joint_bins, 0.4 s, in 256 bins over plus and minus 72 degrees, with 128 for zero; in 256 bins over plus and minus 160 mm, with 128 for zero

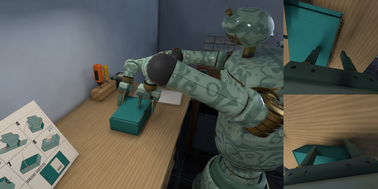R joints 102 14 -96 58 -95 72 19, 671 -29 50, 15 41 -90, 5 -91 -40, 84. L joints 129 11 -119 99 -97 74 -30, 513 21 79, 16 -1 -99, -99 2 -16, 62. Torso joints 219. Base. Camera 310 728 576, 26 -83 -49, -95 -30 -1

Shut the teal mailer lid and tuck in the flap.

128 128 128 128 128 128 128 194 128 128 128 127 129 128 127 145 128 128 128 128
